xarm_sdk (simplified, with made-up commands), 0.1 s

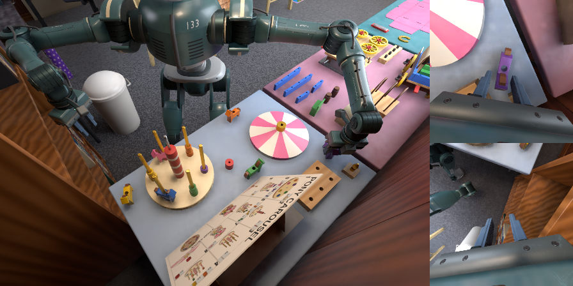R 397 -281 181, -1 1 -100, 96 -26 -1, 35. L 354 579 48, -15 0 -99, -4 100 1, 42. Base. Camera 813 203 750, -55 -7 -83, -8 100 -3
right.set_servo_cartesian([397.3, -280.5, 180.8, -179.4, -0.2, 74.7])
right.set_gripper_position(267)
left.set_servo_cartesian([354.3, 579.3, 47.5, 179.5, -8.9, -177.8])
left.set_gripper_position(321)
base.move(0.0, 0.0, 0.0)

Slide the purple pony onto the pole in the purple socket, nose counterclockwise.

right.set_servo_cartesian([397.4, -280.6, 180.9, -179.4, -0.2, 74.7])
left.set_servo_cartesian([354.0, 579.4, 48.5, 179.5, -8.8, -177.8])
left.set_gripper_position(12)
base.move(-0.2, 0.0, 0.0)
